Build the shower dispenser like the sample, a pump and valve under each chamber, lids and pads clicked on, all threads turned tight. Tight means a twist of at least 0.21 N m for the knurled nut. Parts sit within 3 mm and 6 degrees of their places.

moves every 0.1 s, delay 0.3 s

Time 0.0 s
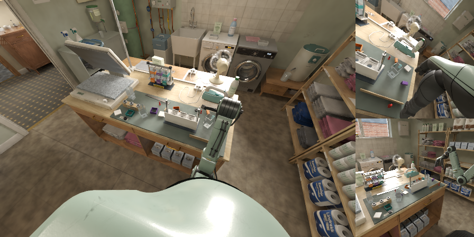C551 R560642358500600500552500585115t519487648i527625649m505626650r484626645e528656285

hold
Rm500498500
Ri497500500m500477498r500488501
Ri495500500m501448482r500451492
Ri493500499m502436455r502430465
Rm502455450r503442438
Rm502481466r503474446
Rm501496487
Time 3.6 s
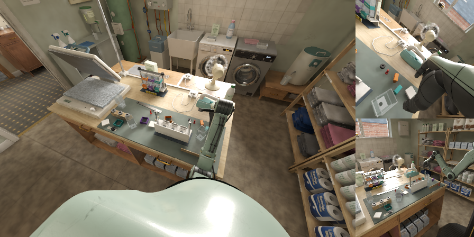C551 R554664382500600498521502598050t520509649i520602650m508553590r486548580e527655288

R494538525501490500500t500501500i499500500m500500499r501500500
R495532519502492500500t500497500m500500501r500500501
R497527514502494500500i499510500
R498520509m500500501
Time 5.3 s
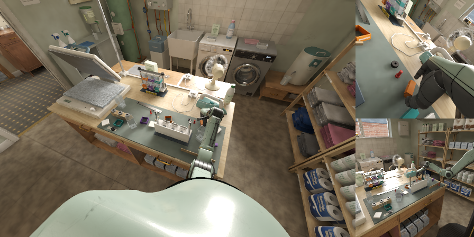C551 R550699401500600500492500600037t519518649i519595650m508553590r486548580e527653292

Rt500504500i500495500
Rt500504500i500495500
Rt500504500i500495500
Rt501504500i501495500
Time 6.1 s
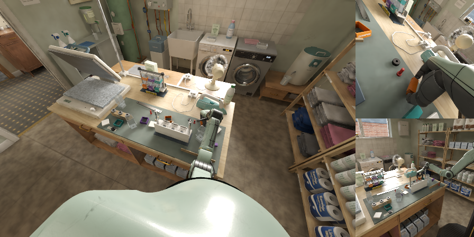C551 R550701401500600500492500600025t519525649i520585650m508552590r486548580e527653291

R500494500t503531491i505470490m500500496r500500497
R500491500i504469490m500500496r500500497
R500490500m500500496r500500497
R500493500t503531491m500500496r500501497
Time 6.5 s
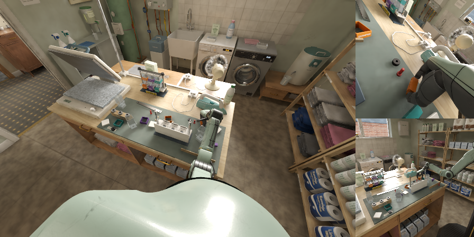C551 R550700401500600500492500600022t520527648i521584650m508552586r486548576e527653291

Rm500500496r500501497
hold
Rm500501497r500501497
R499499499500499500500
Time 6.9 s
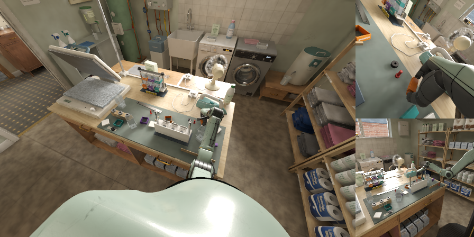C551 R550697401500600500492500600022t520527648i520584650m508553580r486549572e527652292

R494492497500494499500
R488484495500489500500m500501499r500502498
R481479493500484500500
R476478491500480500500
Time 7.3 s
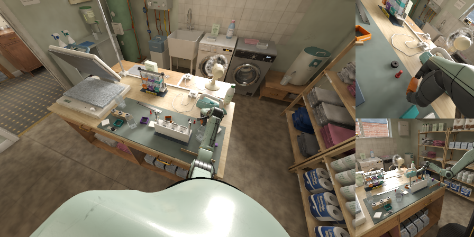C551 R549697401500600500491500600023t520527648i520583650m508554577r486550569e527653292

R470482489500475500500
R466486488500471501500
R464489486499469501500
R464490486499469501500
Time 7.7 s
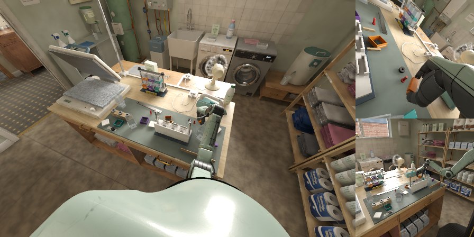C551 R540688397501600501465500594023t520527648i520583650m508554576r486552567e526652292

R466491488499470501500
R469493489499473501500
R473498490499477501500
R479503492500482500500
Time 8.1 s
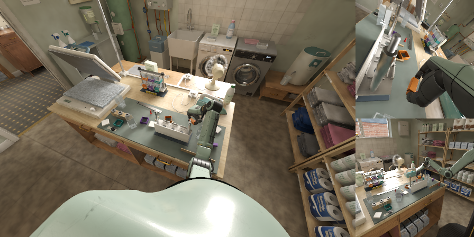C551 R525683391501600501427500568023t520527648i520583650m508554576r486552567e525650296

R485507494500487500500
R491509496499492501500
R496506498
hold
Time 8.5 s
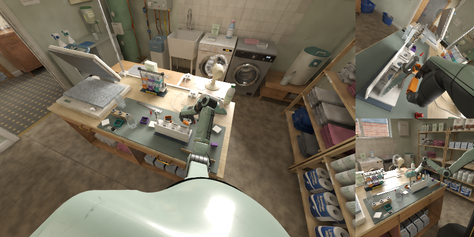C551 R514683387501600501409500542023t520527648i520583650m508554576r486552567e523649299

hold
R500500500
hold
hold
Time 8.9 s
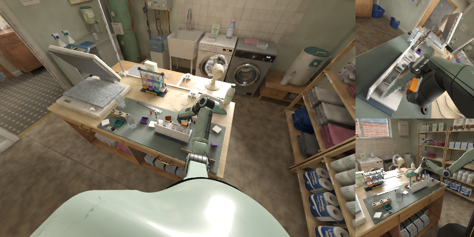C551 R512685386500600500407500537023t520527648i520583650m508554576r486552567e523649299

R500500496499500500500
R500500492
R500502494499501500500
R500504498
R500506500
R500506500
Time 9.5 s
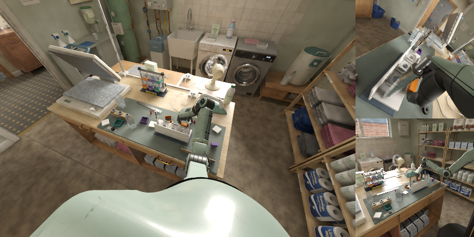C551 R512686384500600499407500538023t519527648i520584650m508554576r486552567e522650297

R500505500
R501504501
R501503501
hold
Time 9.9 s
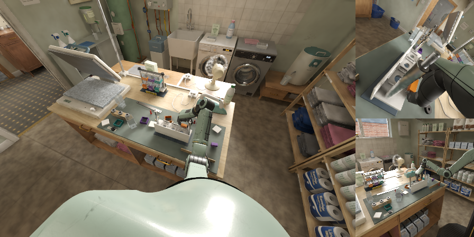C551 R512688384500600499408500538023t519527648i520584650m508554576r486552567e522650297

R500501500
hold
Rt501524494i504476493
R501500500t500508499i501492499
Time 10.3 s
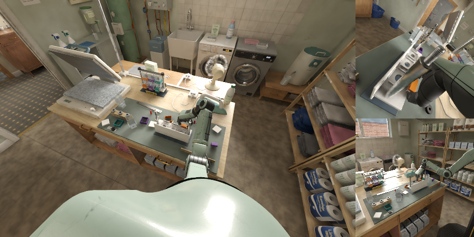C551 R512689385500600499408500538023t519527648i520584650m508554576r486552567e522650297

R501500499t500499500i500501500
hold
Rt500499500
R500500500i500500499
Rt500497500i500502500
R501500502t500494500i500505500m500499504r500498504
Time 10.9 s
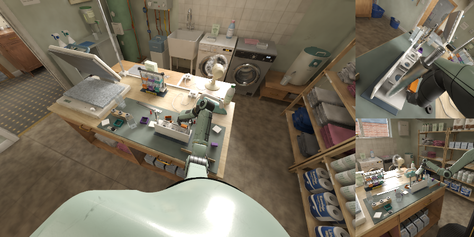C551 R513689384500600499408500538026t519525648i520586650m508554576r486552567e522650297

R502501505t501494500i500506501m500498508r500498506
R503499507t501497500i500503500m500498509r500499506
R503496508t501500500m500500507r500499507
R502488505t500501500m500500505r500499506
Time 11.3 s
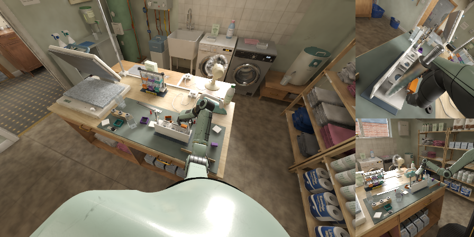C551 R513689385500600499408500538031t519521649i520590650m508554578r486551569e522650297

R501480502m500500504r500498505
R500478500
R500481499
R500489500
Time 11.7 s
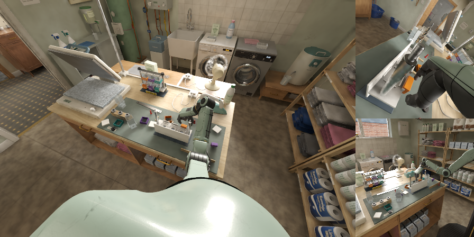C551 R514685387500600499408500538033t520520648i520591650m508552588r486549578e523648300

hold
R500500500
hold
R500499500
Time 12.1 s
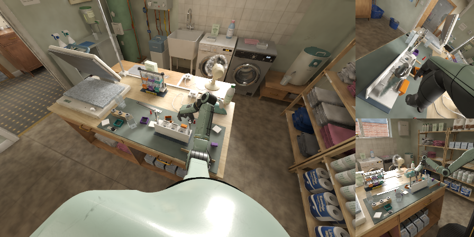C551 R514679387500600499408500538033t520520649i520592650m508552589r486548579e524646302

R500496500e500496500
R500489500e500489500
R500481500e500482500
R500475500e500479501
R500475500e500479501
